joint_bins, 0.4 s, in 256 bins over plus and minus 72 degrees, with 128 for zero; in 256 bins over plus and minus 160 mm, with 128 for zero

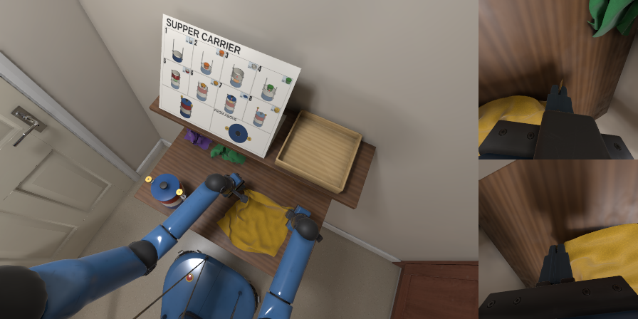R joints 0 7 83 9 -68 -89, 567 -181 56, 38 14 -91, -92 7 -37, 2. L joints -13 9 80 11 -62 77, 568 66 58, 40 -26 -88, 82 -32 47, 2. Torso joints 786. Base. Camera 293 -51 1037, 36 17 -92, 47 -88 2

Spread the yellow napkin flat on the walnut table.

125 140 106 121 134 131 12 128 141 105 125 134 130 0 128 128 128 128
